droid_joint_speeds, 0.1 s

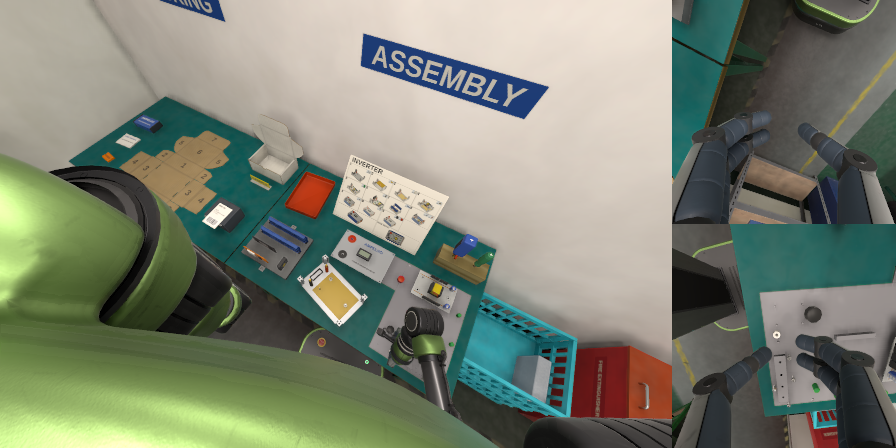R joints -20 -29 110 19 -113 31, 201 -141 108, 7 2 -100, 99 -14 6, 26, tips 0 -22 145, 12 21 146, -12 21 147. L joints 75 10 81 -37 -108 -68, 125 635 150, 0 0 -100, -97 -23 0, 29, tips 0 24 145, 12 -22 146, -12 -22 146. Torso joints 810. Base. Camera 92 26 1015, 45 17 -87, 36 -93 0

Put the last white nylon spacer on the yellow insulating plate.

[0.07, 0.12, -0.47, -0.06, 0.18, -0.20, 0.80, 0.000, 0.000, 0.000, 0.000, 0.000, 0.000, 0.000, 0.000, 0.000, 0.00, 0.00, -0.01, 0.00, 0.00, 0.00, 0.77, 0.000, 0.000, 0.000, 0.000, 0.000, 0.000, 0.000, 0.000, 0.000, 0.000, 0.000, 0.000, 0.00]
